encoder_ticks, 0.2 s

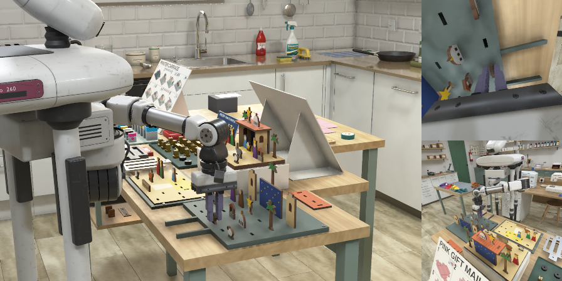R joints -69 104 85 137 76 83 37, 565 -9 884, 0 0 -100, -97 25 0, 13. Torso joints 569. Base. Camera -355 -1253 1483, 57 78 -25, 81 -59 -1
1266,3237,3013,3605,2915,2990,2465,13,569,0,0,2048

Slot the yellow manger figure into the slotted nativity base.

1266,3237,3013,3606,2915,2991,2465,0,569,0,0,2048
